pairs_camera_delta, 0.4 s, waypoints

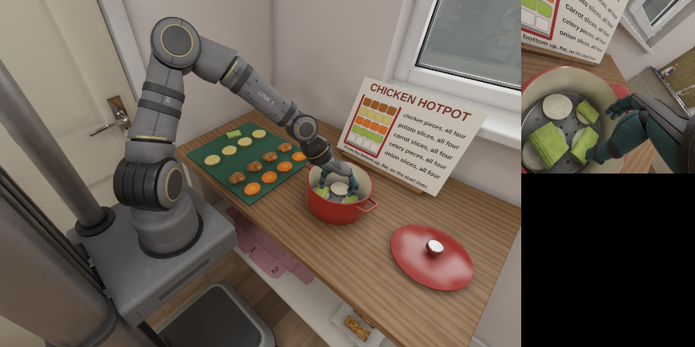R 208 40 736, 4 74 67, 95 18 -26, 62, tips 12 3 105, 18 77 106, 3 77 106. Base. Camera 625, -4 -74 -67

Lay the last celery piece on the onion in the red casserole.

position x=-28 y=-80 z=+13 rotation rx=-0.6 ry=-4.0 rz=-3.8 grip=-1 thumb thumb_x=+0 thumb_y=+0 thumb_z=+0 index index_x=+0 index_y=+0 index_z=+0 middle middle_x=+0 middle_y=+0 middle_z=+0 | base forward=+0 left=+0 turn_left=+0.0
